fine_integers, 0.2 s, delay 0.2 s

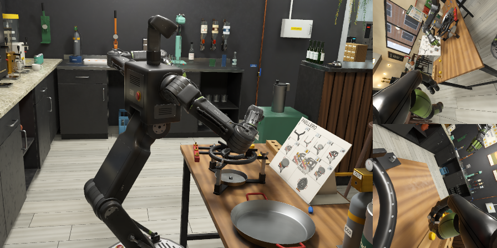R 464 -146 136, 38 7 -92, -7 100 5, 7, tips 14 37 124, 25 59 125, 6 57 125, -10 43 56, -22 42 51. L 404 429 311, 42 -3 -90, -14 98 -10, 26, tips 16 -26 125, 24 -67 125, 6 -67 125, -10 -40 66, -21 -39 60. Base. Camera -682 -1525 734, 48 83 -28, 87 -49 5
46390,-14582,13639,-801,27480,903,662,1422,3658,12397,2469,5945,12547,583,5695,12451,-1042,4258,5574,-2206,4186,5075,40381,42903,31082,-2204,26968,-955,2638,1551,-2601,12457,2374,-6734,12541,635,-6746,12499,-987,-3986,6578,-2105,-3867,5990,0,0,0

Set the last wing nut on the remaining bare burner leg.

37108,-13633,16930,-8417,27268,120,0,1731,5516,11677,2183,4690,12066,561,5054,12146,-1066,4264,5565,-2156,4164,5096,40408,42914,31063,-2211,26978,-970,2624,1521,-2548,12416,2369,-6771,12548,627,-6795,12566,-997,-4073,6509,-2078,-3860,5998,-4,3,-3
